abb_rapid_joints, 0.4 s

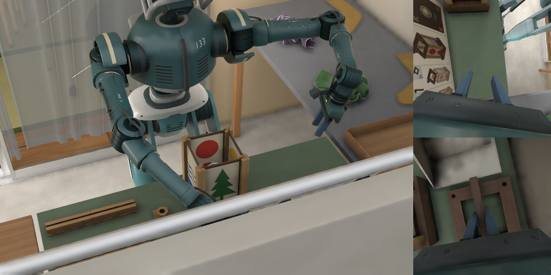R joints 83 6 -108 36 -58 63 -68, 621 -42 49, 1 38 -92, 100 -2 0, 16. L joints 104 79 -103 103 -68 89 -86, 384 361 188, -12 -32 -94, -94 34 0, 42. Torso joints 373. Base. Camera 1559 -474 1378, -70 27 -66, 36 93 0
T_ROB_R: MoveAbsJ [82.8,6.3,-107.6,35.9,-57.5,63.4,-68.1], vmax, fine, tool0;
T_ROB_R: g_MoveTo 15.7;
T_ROB_L: MoveAbsJ [103.7,79.2,-102.7,103.4,-67.6,88.9,-86.2], vmax, fine, tool0;
T_ROB_L: g_MoveTo 42.3;
Set_torso [373.4];
Set_base [0.0,0.0,0.0];

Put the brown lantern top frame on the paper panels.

T_ROB_R: MoveAbsJ [88.5,8.0,-106.8,39.9,-57.1,68.8,-64.6], vmax, fine, tool0;
T_ROB_R: g_MoveTo 0.4;
Set_base [-0.2,-0.1,0.0];
